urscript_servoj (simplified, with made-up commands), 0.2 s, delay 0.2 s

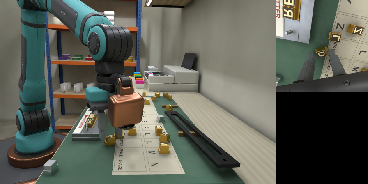R joints 36 11 103 0 66 15, 617 -397 43, 0 0 -100, 78 63 0, 32. Camera 777 -855 263, -19 96 -22, 98 20 3
servoj([0.6209, 0.1989, 1.7949, 0.0035, 1.1437, 0.2702])
rq_move(181)

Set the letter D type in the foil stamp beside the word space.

servoj([0.6207, 0.2024, 1.8069, 0.0037, 1.1279, 0.2680])
